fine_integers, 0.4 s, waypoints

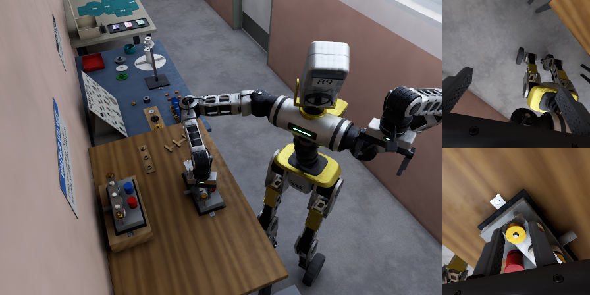R 412 -253 967, 0 0 -100, 54 -84 0, 33. L 273 296 1380, 0 0 -100, 0 -100 0, 110. Base. Camera 1062 353 2097, -56 -44 -70, -59 80 -3
41211,-25262,96675,-30142,-8788,-42,3263,27348,29634,138006,31410,14,3,11000,0,0,0

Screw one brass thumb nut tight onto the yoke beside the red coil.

41207,-25253,96692,-30203,-8631,-22,1663,27346,29618,138030,31407,6,7,11000,2,0,0
